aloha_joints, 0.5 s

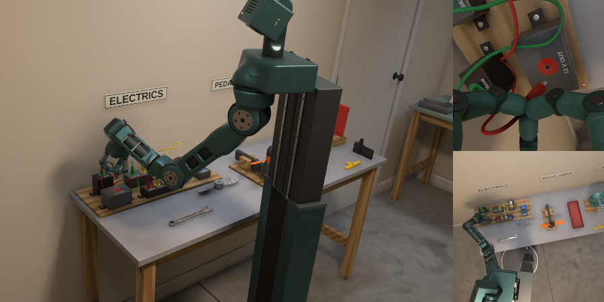R joints 47 36 83 -42 -93 -111, 387 -455 945, 11 -21 -97, 57 81 -11, 2, tips 0 -11 137, 5 3 134, -9 5 137. Torso joints 688. Base. Camera 687 1133 1773, -39 -82 -41, -91 39 9
[0.825, 0.624, 1.448, -0.739, -1.624, -1.930, 0.01, 0.000, -0.011, 0.137, 0.005, 0.003, 0.134, -0.009, 0.005, 0.137, 0.688, 0.000, 0.000, 0.000]

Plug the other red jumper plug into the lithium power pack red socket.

[0.823, 0.610, 1.428, -0.741, -1.596, -1.916, 0.00, 0.000, -0.007, 0.134, 0.003, 0.002, 0.133, -0.003, 0.002, 0.132, 0.688, 0.000, 0.000, 0.000]
